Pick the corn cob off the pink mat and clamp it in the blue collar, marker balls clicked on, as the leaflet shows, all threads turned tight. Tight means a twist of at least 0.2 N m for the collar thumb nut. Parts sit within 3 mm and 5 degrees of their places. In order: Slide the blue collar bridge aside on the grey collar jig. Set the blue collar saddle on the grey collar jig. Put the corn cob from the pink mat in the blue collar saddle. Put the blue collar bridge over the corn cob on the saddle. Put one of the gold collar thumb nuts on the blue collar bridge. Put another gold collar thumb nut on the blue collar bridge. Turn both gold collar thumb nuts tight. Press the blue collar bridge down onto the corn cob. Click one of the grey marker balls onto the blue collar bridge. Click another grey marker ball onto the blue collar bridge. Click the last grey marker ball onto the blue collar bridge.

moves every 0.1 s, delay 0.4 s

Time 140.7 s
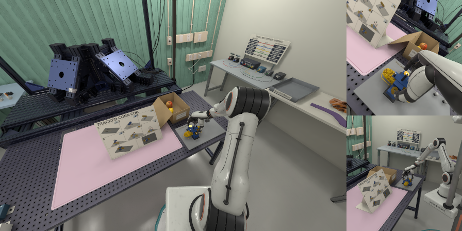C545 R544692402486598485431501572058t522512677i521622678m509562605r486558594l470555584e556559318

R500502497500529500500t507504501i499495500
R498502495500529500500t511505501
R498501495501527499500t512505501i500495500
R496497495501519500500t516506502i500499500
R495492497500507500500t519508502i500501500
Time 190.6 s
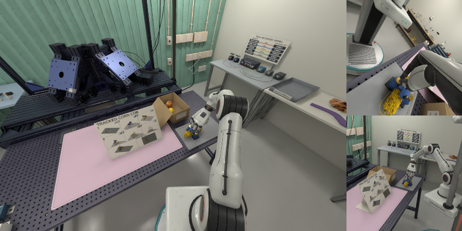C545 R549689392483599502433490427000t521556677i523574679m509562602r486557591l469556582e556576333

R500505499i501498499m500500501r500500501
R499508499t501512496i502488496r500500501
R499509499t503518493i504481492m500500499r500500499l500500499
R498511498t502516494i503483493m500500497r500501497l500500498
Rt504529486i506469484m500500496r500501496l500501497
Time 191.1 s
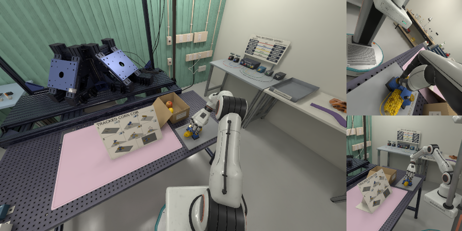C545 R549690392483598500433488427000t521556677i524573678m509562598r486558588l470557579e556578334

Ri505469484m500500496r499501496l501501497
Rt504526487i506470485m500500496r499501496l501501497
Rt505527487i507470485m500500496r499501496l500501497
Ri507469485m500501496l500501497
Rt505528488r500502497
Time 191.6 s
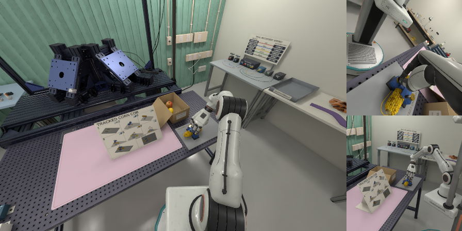C545 R549691393483599501433489427000t520560675i524574678m509562596r486559586l469557577e557578334

R498509498t505529488m500501498
R498511498i507469485
R498513498m500501499
R498515498i507468485
R498516498t505529488
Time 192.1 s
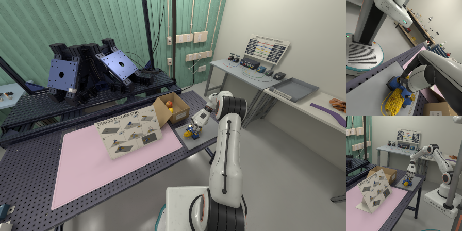C545 R549691393483599501433489427000t520559674i524573678m509563590r486560580l469559573e556578334

R498517498i506467484
hold
Rt505529488
Ri506466484
R497517497499501500500
R497517497499506500500
R497517497499512501500
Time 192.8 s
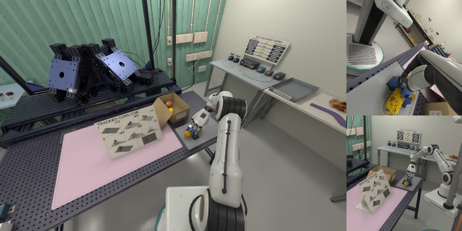C545 R549691393483598501433489427000t520561674i524574678m509564589r486561580l469559572e557579335

R497517497499516501500
R497517497499515500500
R497517497499510500500
R497517498
hold
hold
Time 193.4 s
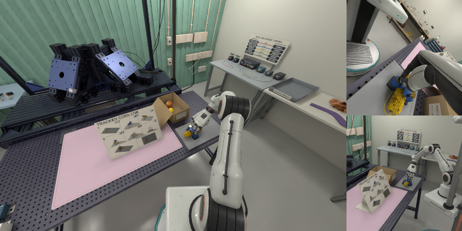C545 R549691393483598503423489438000t519561675i524573678m509564589r486561580l469559572e559576333

R497517498499508501500
R497517498500515500500
R497517498500517500500
R497517498500517500500
R497517498499511500500
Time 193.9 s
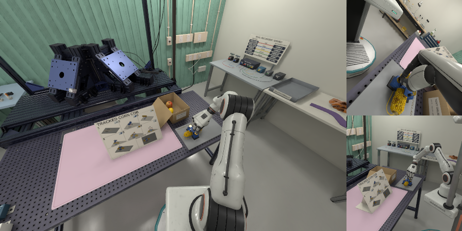C545 R549691393483599504418489444000t518561675i524573678m509564589r486561580l469559572e559574331

hold
hold
R497518499500501500500
R497520499500502500500
R498521499499504500500
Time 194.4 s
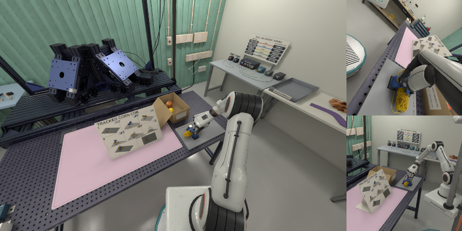C545 R549691393485599509406489467000t518560675i524573678m509564589r486561580l469559572e561569327

R498522498499506500500
R498523498499509500500
R498523498500511500500
R497523498500512500500
R497523499499511499500
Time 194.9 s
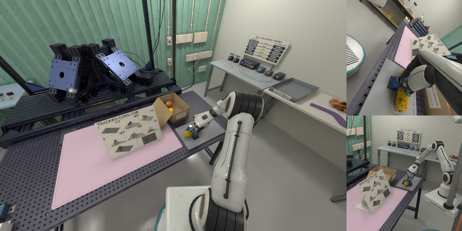C545 R549691393485598509406489469000t518561675i524573678m509564589r486561580l469559572e561568327

R497523499499507499500
hold
hold
R497517499
R497512500
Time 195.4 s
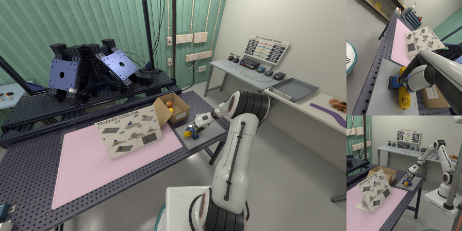C545 R549691393487598511402488487000t517561674i524573678m509564589r486561580l469559572e562565323

R497506500500499500500
R497500499
R498498498500499500500
R498496498
R499491500500499500500
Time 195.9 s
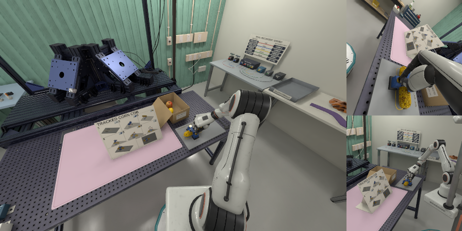C545 R549691393487599511401489489000t518561675i524573678m509564589r486561580l469559572e562564322

R499486501499497499500
R498481503499495499500
R497477505499492499500
R496474507498490499500t505526489i505470486m500500498r500501498l500501499
R494473510497488498500t504519492i503478490m500501496r500501497l500501497
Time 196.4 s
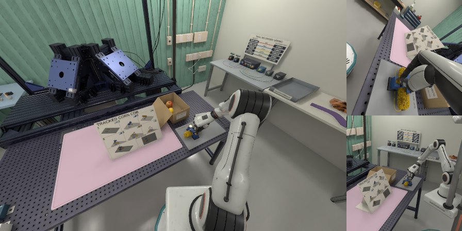C545 R548689392487599511402489487000t519560675i524573678m509564589r486561580l469559572e561563321

R492475513497486498500t503511496i502486495r500501497
R491479516497485498500t503503498i502494498m500501496r500501497l500501498
R491488517497486499500t502498500i501499500m500500501r499501499l500501500
R490496518497486499500i501499500m500498505r500499504l501499503
R490506517497486499500m500498508r500498506l502497506
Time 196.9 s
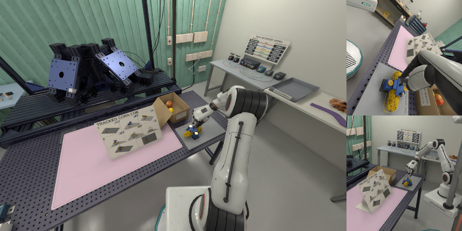C545 R547676396488599506405491471000t519560675i524573678m509565587r486562578l468560571e557562322

R490514516497486499500t501500499m500498508r500498507l502497506
R492521514497487499500m500499506r500498505l501498504
R494525511497487499500l500499503
R495527508498489500500t502513496i502487495m500500502r500499502
R496526506499491500500t503525491i504476489m499500500r500501500l501500500
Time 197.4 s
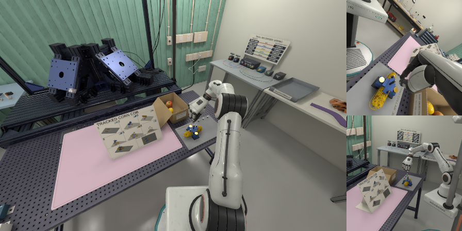C545 R542671405490599498416491447000t520556675i525574679m509564590r486561580l469559572e553575333

R498521504499493500500t504527489i505473487m500500496r500501496l501501497
R498516502499495500500t504518493i505482492
R499511501500497499500t503510496i503490496m500500496r499501496l500501497
R499506500t502501499i502498499m500501496r499501496l500501497
R500502499t500496500i497503500m500501496l500501497
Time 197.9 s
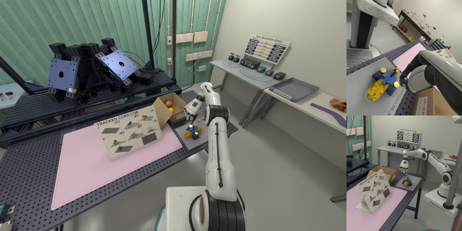C545 R539683410492599491429488430000t519558674i523572678m509563596r486559585l469557577e550599344

Rt500496500i499502501m500501500r500501500l500501500
Rm500499504r500500503l501499503
Rt500493501i498503501m500498517r501497515l501496513
Rt500494502i498501500
R500501498500502500500r500498510
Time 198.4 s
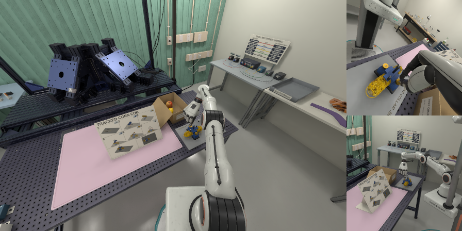C545 R538689411493599490433488427000t520557674i526574678m509564589r485560579l469559572e549607346

R500503498500504500500i500499500
R501505498501503501500t501501501i500498500l501500500
R500505499t501502501
R500505499t501503500
R500506499t501504500i500499500
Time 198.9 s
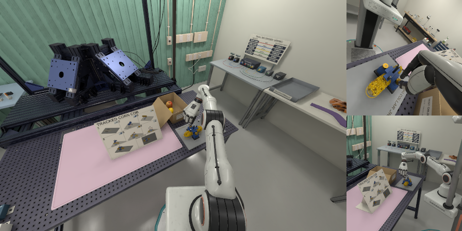C545 R538689411493599490432488428000t520549675i524577679m509561605r486557593l469555584e549606346

R501507498t500504500
R500509498
R499511497499500500500t501503501
R499513497t501503501
R498514496t501503501i500498499
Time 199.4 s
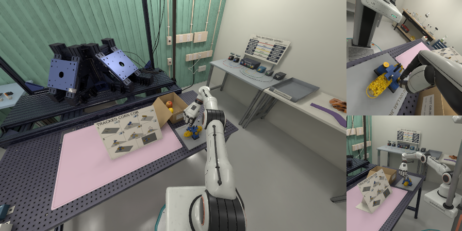C545 R538692412492599491430488429000t521552676i524574679m509562605r486557594l470555584e550606345

Rt501499500i500495498
Rt502510496i502483494m500500498r500500498l500501498
Rt504522491i505470488m500499495r500500496l501500496
Rt505531487i507462483r500500496l501501496
R498514496m500500495r500500496l501501496
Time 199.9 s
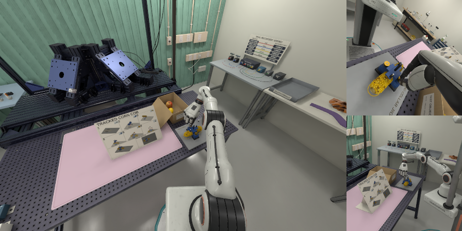C545 R539692413493599492430489429000t520558676i524577680m509562605r486557594l470555584e550607346

Rm500500495r500500496l501501496
R498517496498503501500r500500496
R499520496498507501500m500500496r500501496l500501497
R499522496498511500500m500500496r500501496l500501497
R499523496499514500500
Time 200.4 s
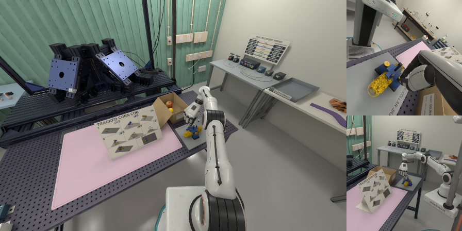C545 R539692413493599492430489429000t520559675i523576679m509561600r486557589l470556580e550606346

R498524496499516501500m500501496r499501496l500501497
R498523496498515501500
R498523496498509500500
Rm500502498r500502498l500501499
hold
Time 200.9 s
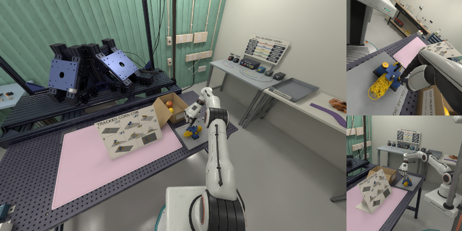C545 R539692413491599494420489441000t518560675i524576679m509561593r486558583l470558575e552601345

R497523497498501500500
hold
hold
R498523497498508501500
R498523497498515501500
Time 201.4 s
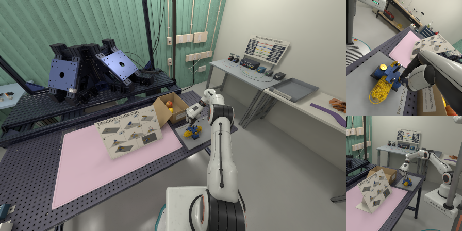C545 R540692413490599495413489452000t517561674i524576679m509564589r486560580l469559572e554595343

R498523497498518500500
R497523497499517500500
R497523497499511500500
hold
hold
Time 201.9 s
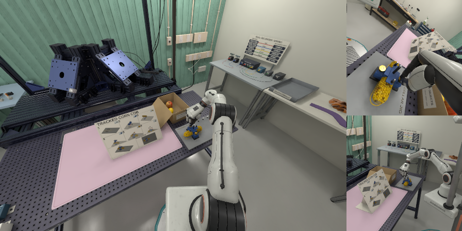C545 R540692413489599496408489462000t517561674i524576679m509564589r486560580l469559572e555591342

R498524498498502500500
R498525498498505500500
R498526497498508501500
R498526497498511501500
R498526497498513500500
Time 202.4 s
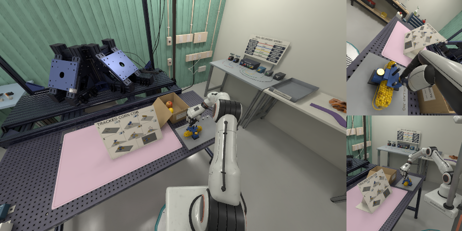C545 R540692413489599498403489477000t516561674i524576679m509564589r486560580l469559572e556585339

R498526498498513500500
R498526498498509500500
hold
hold
R498521498
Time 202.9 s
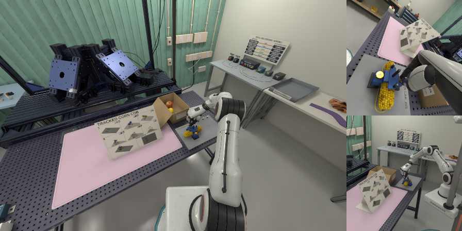C545 R540692413488599499401488491000t515561674i524576679m509564589r486560580l469559572e557581336

R498515499
R498510499
R498504499
R498498499
R499494499
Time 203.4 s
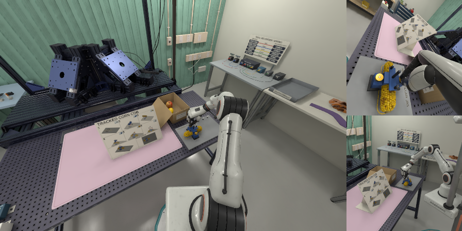C545 R540692413488599500401488498000t515561674i524576679m509564589r486560580l469559572e558578335

R499491498
R499490499
R499492500
hold
hold
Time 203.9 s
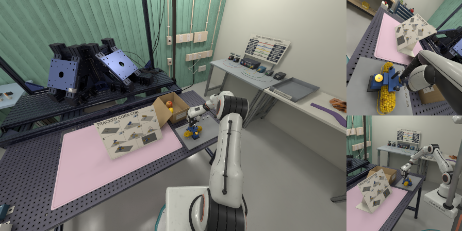C545 R539691411489599498401489499000t515559675i524574679m509564589r486560580l469559572e557577333

R499494501
R499493501
R500491503501501500500
R502490505502502499500t509530488r499501500
R505490508503504498500t508517493i503480491m500499503r500500502l501499502
R509492509504505498500t506493500i498508500m500499508r500498509l501498505
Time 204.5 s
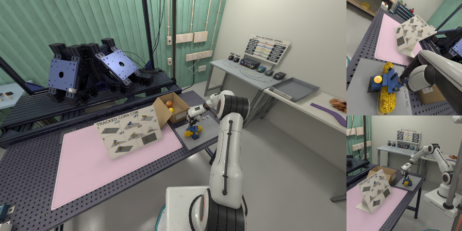C545 R540690411489599498401489499000t515558675i525573678m509564589r486560580l469559572e557576332

R512493514505506497500t505480501i496524500m500498514r500498508l502496509
R517494518506508495500t503476502i496522500m500499512r500498511l501497509
R517500519507509494500t501481501i498520500m500499508
R518503521509510493500r500499504
R519506522510510494500r500500502l500500502
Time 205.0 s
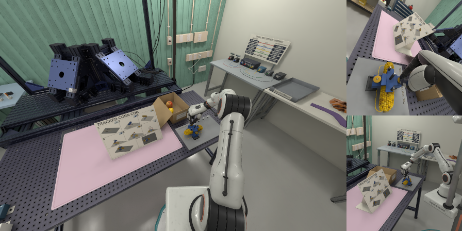C545 R541687414491600502400491503000t518560674i526575679m509563592r486559583l469558574e557574331

R519509521510510494500r500500501
R518512519509510494500
R515512518509509495500
R513512515508507496500
R510513510507506496500
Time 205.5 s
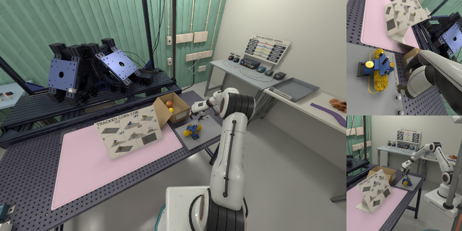C545 R552687426503599516402500519025t521534676i522599678m509561605r486557593l470555584e558572329

R506511507505504497500
R503509504503503498500
R502506502
R500504500
R500501499501500500500
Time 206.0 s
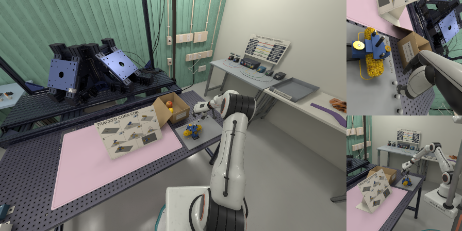C545 R561694436514595528406504534026t521533676i522599678m509561605r486557594l470555585e559573329

hold
hold
hold
R500501499
R500503499
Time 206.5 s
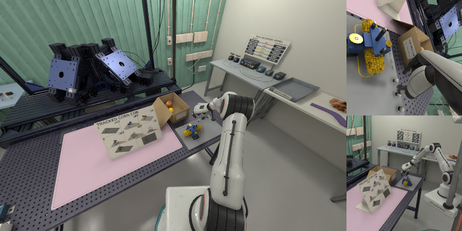C545 R562697438516594530407504537026t521533676i522599678m509561605r486557594l470555585e559574330

R501507499500499500500
R501510499
R501512499
R500511499
R500508499
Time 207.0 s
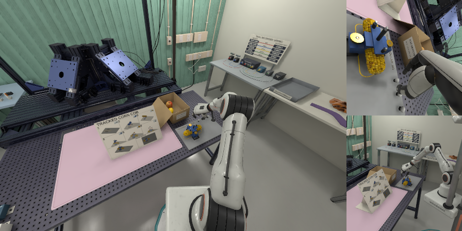C545 R562698438516594530407504537026t521533676i522599678m509561605r486557594l470555585e559574330

R500505499
hold
R500500499
hold
Rt500504500i500495500
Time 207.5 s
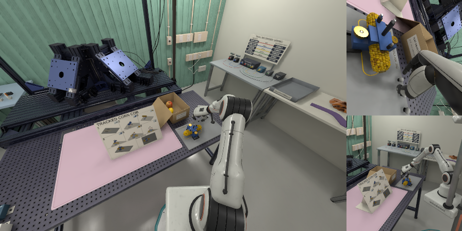C545 R562704438516594530407504536026t521533676i522599678m509561605r486557594l470555585e560578332

hold
Rt500504500
Rt500503500i500495500
Rt500503500i500495500
Rt500503500i500495500
Rt500503500i500495500
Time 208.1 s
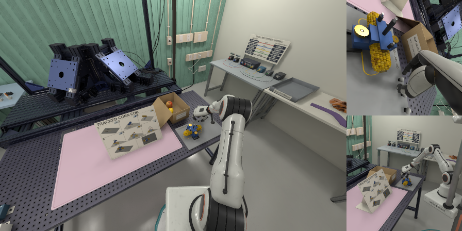C545 R562704438516594530407504536020t522537676i522595678m509561605r486557594l470555585e560578333

Rt500503500i500495500
Rt499504500i500495500
Ri500494500
Rt500504500i501494500
Rt500504500i500494500
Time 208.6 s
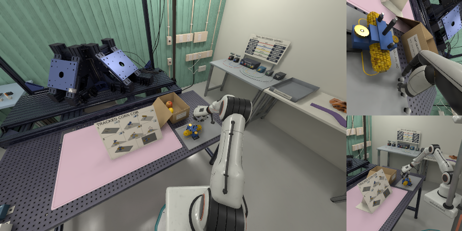C545 R562704438516594530407504536013t522541676i522589678m509561605r486557594l470555585e560578333

Rt500504500
Rt501507498i501491497m500500499r500500498l500500499
Rt502516495i503482493m500500496r500500496l501500496
Rt503524491i505475489m500499495r500500496l501501496
Ri504477491m500500495r500500496l501501496
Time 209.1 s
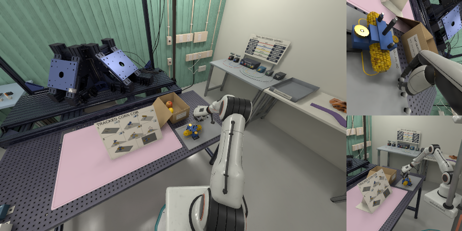C545 R562704438516594530407504536005t521545677i522582679m509561605r486557594l470555585e560578333

Rt502526492i504477491m500500495r500500496l501501496
Rt502525492m500500495r500500496
Rm500500496r500501496l501501497
Rm500500496r500501496l500501497
R500498499m500500496r500501496l500501497
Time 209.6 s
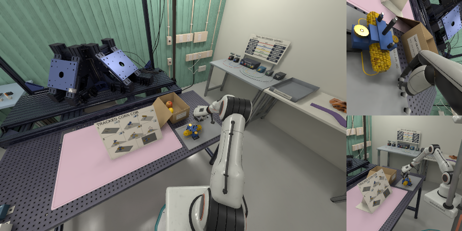C545 R562704438516594530407504536003t522546676i523579678m509561600r486557589l470556580e560578333

R500497499m500500496r499501496l500501497
R499493498
R498489497m500501497r499502498l500501498
R497483495
R496478492t503525492m500502498r500502498l500501499
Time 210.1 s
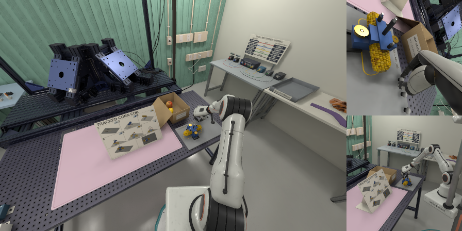C545 R562704438516594530407504536002t521546676i524579678m509561593r486558583l470558575e560578333

R494471489
R492467486
R490465484
R489466482
R488469479
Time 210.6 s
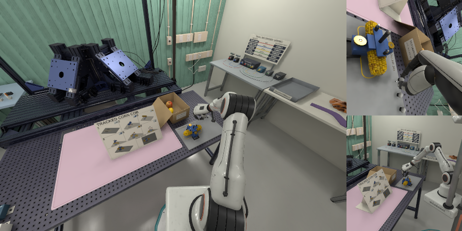C545 R561696435516594530407504536003t522546676i524579678m509563589r486560580l469559572e559573329

R486473476
R483479472
R480485468
R478491465
R478496463
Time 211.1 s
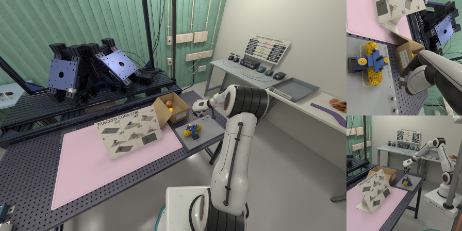C545 R555678426516594531407504536004t522546676i524579678m509564589r486560579l469559572e554558318

R478501463
R480505467
R485508474499501500500
R489510480
R492511486
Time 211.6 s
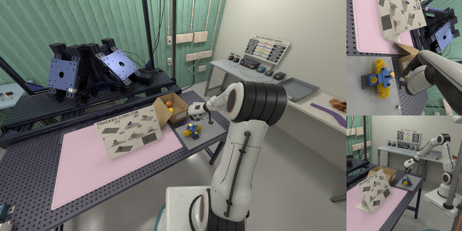C545 R543673408516594531407504536004t522546676i524579678m509564589r486560579l469559572e548546303

R496511492
R498509496
R500506499
R500503499
hold
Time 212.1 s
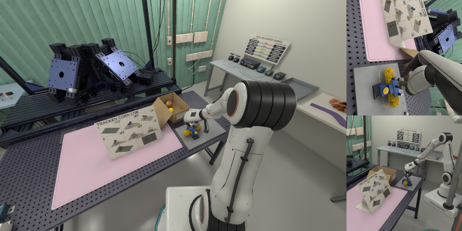C545 R536678397517594530407505537004t522546676i524579678m509564589r486560579l469559572e545542297

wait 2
R500500499
R500500500
R499501501501500499500
R498500501501500498500
hold
